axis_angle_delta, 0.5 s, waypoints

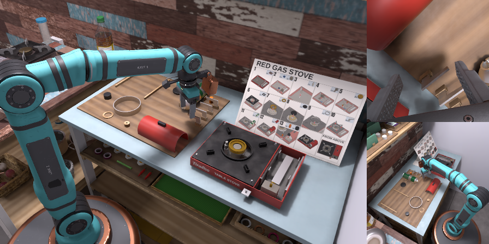R 588 -130 99, 0 0 -100, 34 94 -1, 73. Camera -112 -799 830, 55 54 -64, 70 -71 0

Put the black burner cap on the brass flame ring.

position: 3.5 15.9 -1.1; rotation: 0.99 -0.12 -0.06 0.5
